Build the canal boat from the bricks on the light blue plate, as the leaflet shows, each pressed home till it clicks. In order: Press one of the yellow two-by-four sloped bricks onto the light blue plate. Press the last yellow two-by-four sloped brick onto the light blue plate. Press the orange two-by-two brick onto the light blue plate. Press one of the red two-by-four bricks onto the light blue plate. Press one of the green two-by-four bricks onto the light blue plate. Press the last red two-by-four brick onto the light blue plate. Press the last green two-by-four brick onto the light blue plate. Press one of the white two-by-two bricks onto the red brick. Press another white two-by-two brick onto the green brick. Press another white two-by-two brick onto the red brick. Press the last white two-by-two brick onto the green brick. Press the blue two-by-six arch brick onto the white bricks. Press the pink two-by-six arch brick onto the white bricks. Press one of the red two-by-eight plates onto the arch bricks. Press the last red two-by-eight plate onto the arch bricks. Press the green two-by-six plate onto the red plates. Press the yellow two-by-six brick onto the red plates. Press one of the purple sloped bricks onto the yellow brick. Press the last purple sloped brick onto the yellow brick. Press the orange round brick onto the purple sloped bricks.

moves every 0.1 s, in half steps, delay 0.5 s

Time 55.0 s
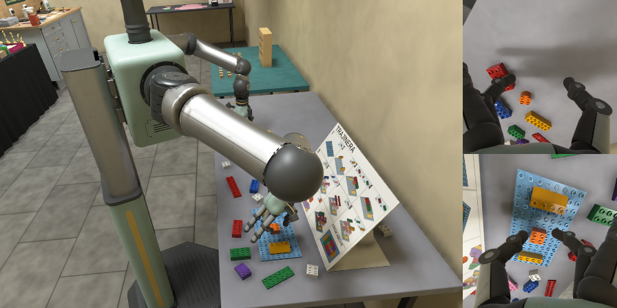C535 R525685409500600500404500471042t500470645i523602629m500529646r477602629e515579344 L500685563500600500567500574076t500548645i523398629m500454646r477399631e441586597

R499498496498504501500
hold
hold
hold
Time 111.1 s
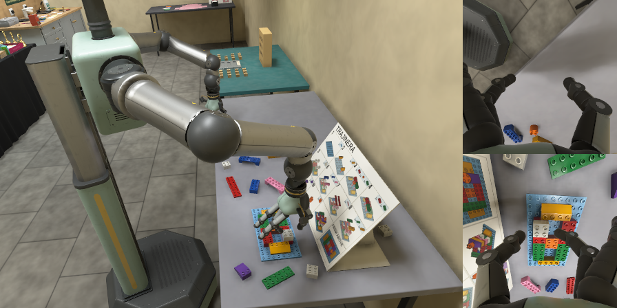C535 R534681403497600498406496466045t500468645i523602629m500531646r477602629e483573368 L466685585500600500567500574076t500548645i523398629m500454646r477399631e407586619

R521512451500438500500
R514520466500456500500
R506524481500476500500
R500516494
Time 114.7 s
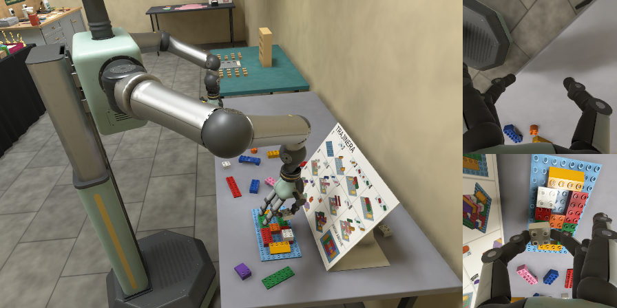C535 R531681426497600498402497480025t500478644i523585642m500521646r477578645e493575378 L466685585500600500567500574076t500548645i523398629m500454646r477399631e407586619

hold
R497504499500502500500
R497510499
R497510499
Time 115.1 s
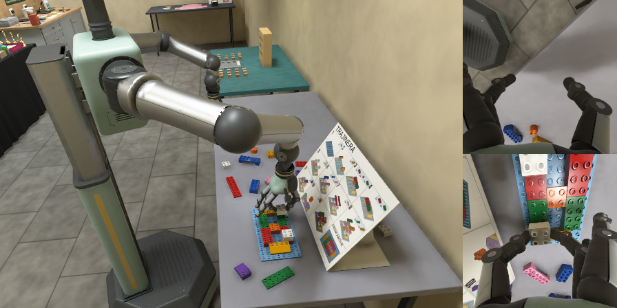C535 R530686433497600499400497491025t500478644i523585642m500521646r477578645e495577381 L466685585500600500567500574076t500548645i523398629m500454646r477399631e407586619

R497506499
hold
hold
R498498501
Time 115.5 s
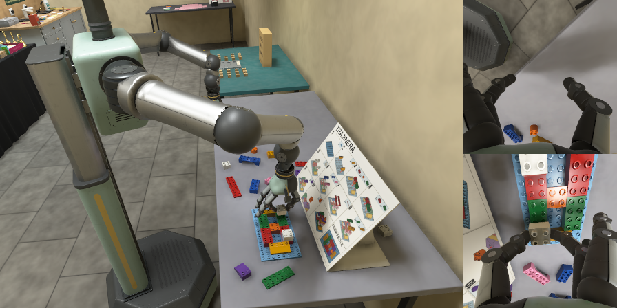C535 R529687432497600499400497492025t500478644i523585642m500521646r477578645e495578381 L466685585500600500567500574076t500548645i523398629m500454646r477399631e407586619

hold
hold
R498500501
R498504501
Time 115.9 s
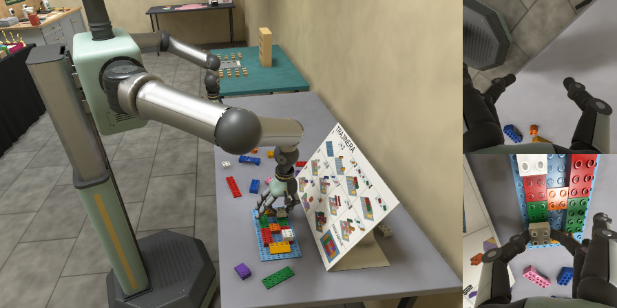C535 R529688432497600499400497492025t500478644i523585642m500521646r477578645e495578382 L466685585500600500567500574076t500548645i523398629m500454646r477399631e407586619

R498506501
R498506501
R497510499
R494516496
R494520496
R492520494
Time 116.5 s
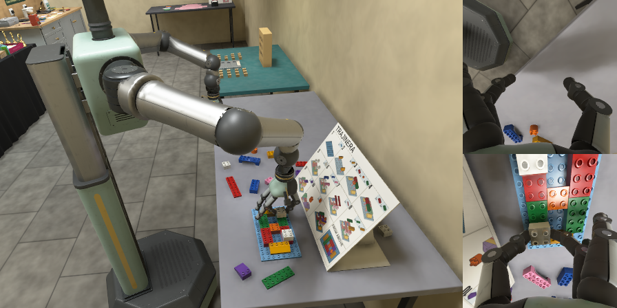C535 R529689433497600499400497492025t500478644i523585642m500521646r477578645e495578382 L466685585500600500567500574076t500548645i523398629m500454646r477399631e407586619

hold
hold
R494510496t500513496m500480493
R497504497t500501500m500499500
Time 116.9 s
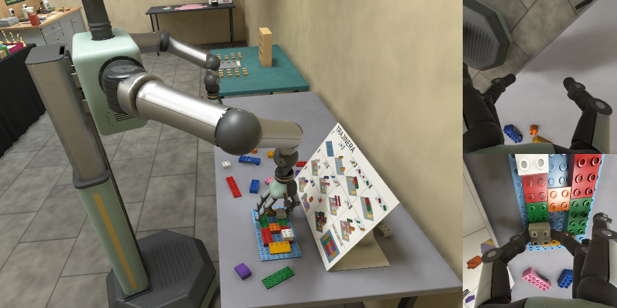C535 R530691433497600499400497492025t500478644i523585642m500521645r477578645e495579382 L465685585500600500567500574076t500548645i523398629m500454646r477399631e407586619

R497502499t500499500m500500501
R497500499m500499500
Rt500499500m500499500
Rm500500499
R497498499t500495500i500501499m500504500r500502499
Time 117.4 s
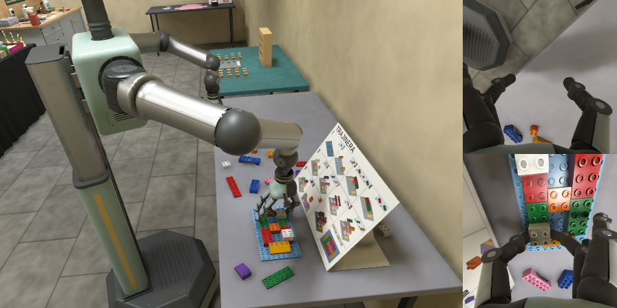C535 R529691433497600499400497492025t500478644i523585642m500521645r477578645e495579382 L465685585500600500567500574076t500548645i523398629m500454646r477399631e407586619

Rt500493500i500509494m500507500r500512493
Rt500492501i500510493r500514492
Rt500496501i500510493m500504501r500514492
R498494501t500498501i500509493m500502501r500511493
R498472501t500499500i500508493m500502500r500510492
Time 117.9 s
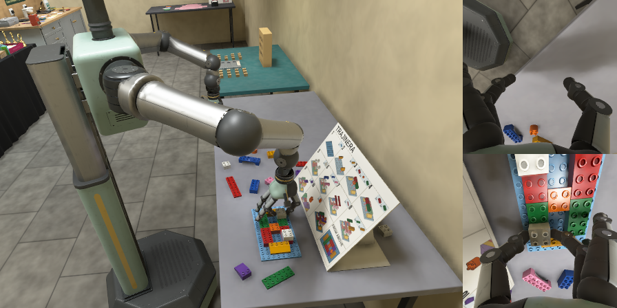C535 R529691432497600499400497492030t500475644i523585642m500523646r477578645e495579382 L466685585500600500567500574076t500548645i523398629m500454646r477399631e407586619

R497452503500498500500t500499500m500501500r500507494
R490450514
R480458530500498500500
R464478556500496500500i500501499
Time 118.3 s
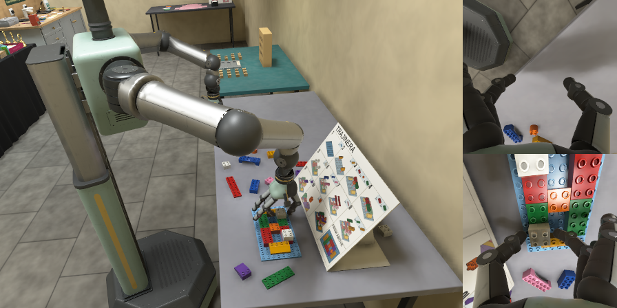C535 R529690432497600499400497492044t500468645i523597634m500530647r477595635e495579382 L466685585500600500567500574076t500548645i523398629m500454646r477399631e407586619

R449494582500492500500e534498550
R438504599501492502500
R436504604501492502500
R432504607500490500500
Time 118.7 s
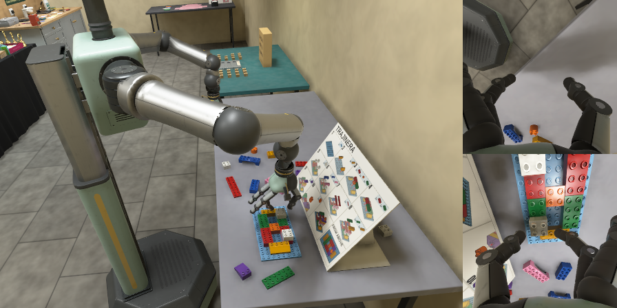C535 R528682434497600499400497491045t500468645i523602630m500531646r477602630e495576381 L466685585500600500567500574076t500548645i523398629m500454646r477399631e407586619

R432504605500490500500
R430504608501492502500e534514602
R434504604501492502500e527512607
R436504604500490500500e520518609
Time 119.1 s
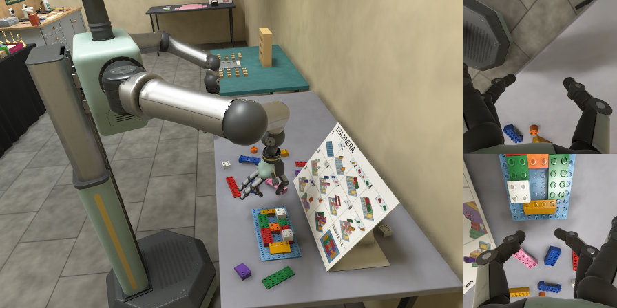C535 R517681453496600499401496486045t500468645i523602629m500531646r477602630e502577393 L466685585500600500567500574076t500548645i523398629m500454646r477399631e407586619

R434504604500490500500e513516614
R432504607502492499500e504508621
R436504604502492499500e496494626
R441506596501492502500e488498616
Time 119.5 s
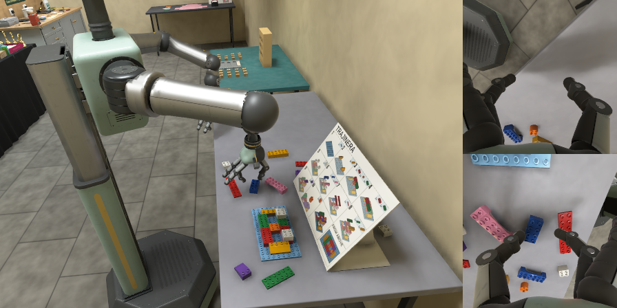C535 R503682476496600498402496479045t500468645i523602629m500531646r477602630e509580414 L466685585500600500567500574076t500548645i523398629m500454646r477399631e407586619

R450510578501494502500
R465518552502496499500
R481524525
R494516508
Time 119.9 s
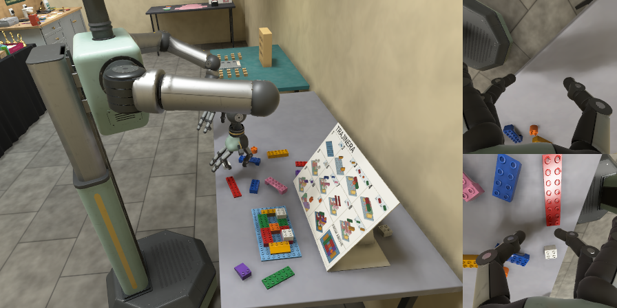C535 R489683500496600499404496473045t500468645i523602629m500531646r477602630e510581441 L466685585500600500567500574076t500548645i523398629m500454646r477399631e407586619

hold
R497500499501498502500
R497498497
R499498496500500500500
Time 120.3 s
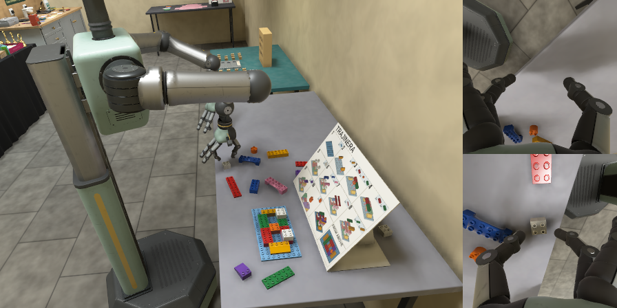C535 R479687515496600498405496469045t500468645i523602629m500531646r477602630e507585455 L465685585500600500567500574076t500548645i523398629m500454646r477399631e407586619

hold
R499502498
R501516497
R503532497t500502500m500499500
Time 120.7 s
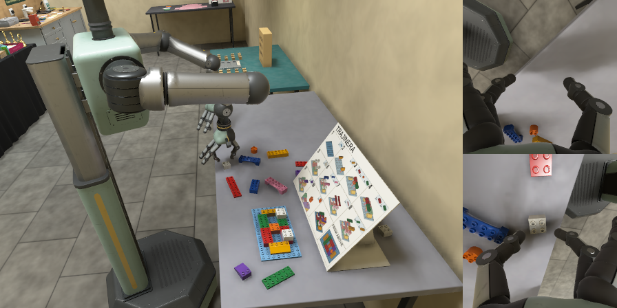C535 R479688516495600498405495468045t500468645i523602629m500531646r477602630e507585456 L466685585500600500568500574076t500548645i523398629m500454646r477399631e407586619

R503536497t500505500m500495500
R501528497502502499500t500509500m500492500
R499516498t500511500m500489500
Rt500503500m500499500
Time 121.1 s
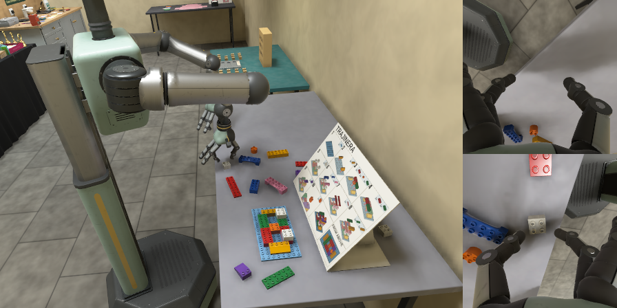C535 R479690516496600498405495468045t500468645i523602629m500531646r477602630e507586456 L465685585500600500567500574076t500548645i523398629m500454646r477399631e407586619

Rt500508498i500498502m500489497r500498502
Rt500517494i500496503m500474490r500494505
Rt500526488i500494505m500462480
Rt500526488i500494505m500463480r500494505
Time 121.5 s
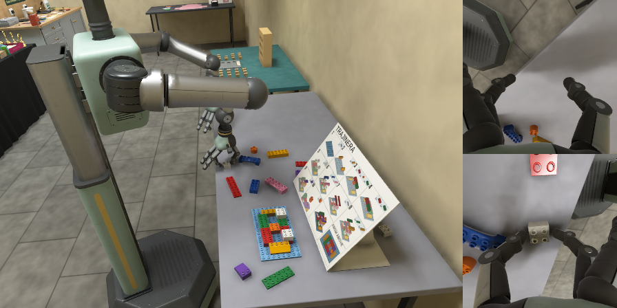C535 R480696516496600499405496469031t500475645i523602629m500524647r477602630e506590456 L465685585500600500567500574076t500548645i523398629m500454646r477399631e407586619

Rt500527488i500494505m500462480r500494505
Ri500493505r500493505
R499498496i500493504r500493505
R500498494i500493504
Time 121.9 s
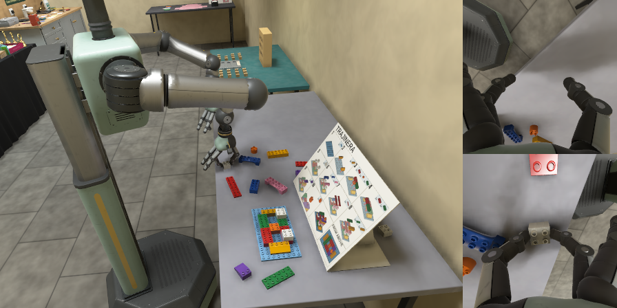C535 R480696516496600499405496469025t500477644i523599632m500520646r477598633e506590456 L465685585500600500567500574076t500548645i523398629m500454646r477399631e407586619

Ri500493504r500496503
Ri500494504
Ri500494503r500499500
Ri500494503r500501499
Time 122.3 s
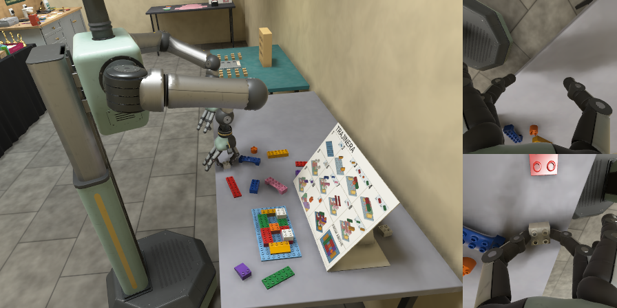C535 R480696515496600499405496469025t500478644i523591638m500521646r477590639e506590456 L465685585500600500567500574076t500548645i523398629m500454646r477399631e407586619

R501490491i500494503
R505472477
R515464451500502500500
R528468415500506500500
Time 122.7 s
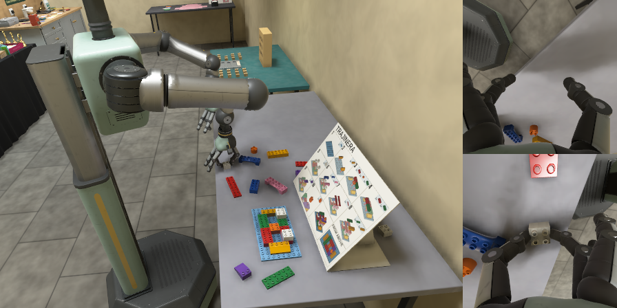C535 R480696515496600499405496469025t500478644i523583642m500521646r477587642e506590455 L465685585500600500567500574076t500548645i523398629m500454646r477399631e407586619

R535476389500508500500e519470392
R538482380500506500500
R538486380500506500500
R539488377500508500500
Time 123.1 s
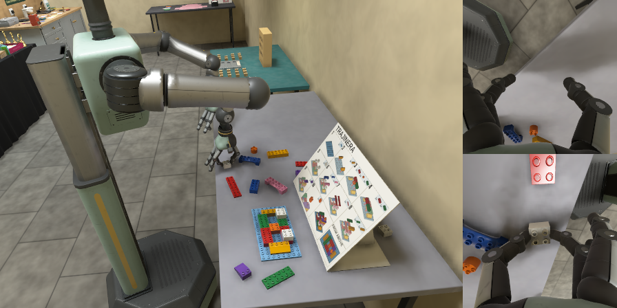C535 R481691510496600499405496470025t500478644i523578645m500521646r477584643e508587450 L465685585500600500567500574076t500548645i523398629m500454646r477399631e407586619

R538490380498508501500
R539490377498508501500e468476380
R539490377500508500500
R540490379499508498500
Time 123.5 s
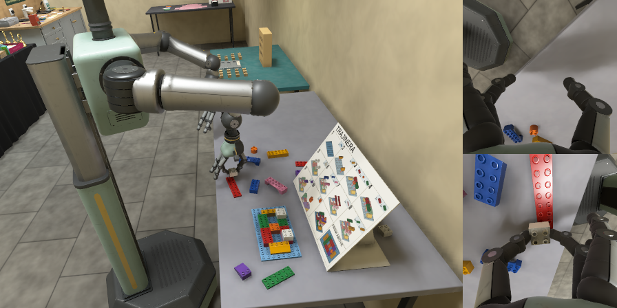C535 R490687485496600499403496475025t500478644i523577645m500521646r477584643e510581423 L466685585500600500567500574076t500548645i523398629m500454646r477399631e407586619

R538490380498508501500
R540490379498508501500
R539490377499508498500
R538492380499506498500
